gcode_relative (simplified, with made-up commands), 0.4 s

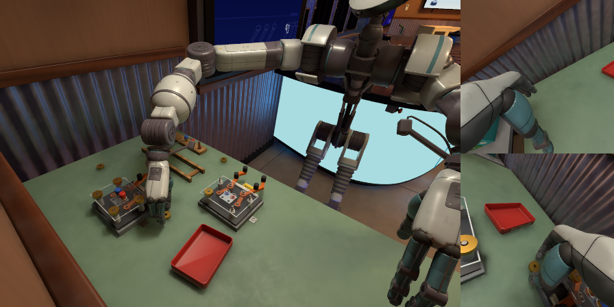R 849 -349 28, -1 1 -100, 87 50 -1, 22, tips 21 28 153, 22 87 155, 8 54 93. L 811 219 241, 1 0 -100, -100 0 -1, 119, tips 21 14 152, 30 -130 154, 6 -130 154. Base. Camera 1167 80 600, -70 -43 -56, -55 84 4

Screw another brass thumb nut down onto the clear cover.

T1 G91 G1 X0.2 Y-0.1 Z-6.7 A0.0 B0.0 C0.0 S21.5
T1 M100 (thumb) -0.1 1.6 0.0
T1 M100 (index) 0.1 -1.1 0.0
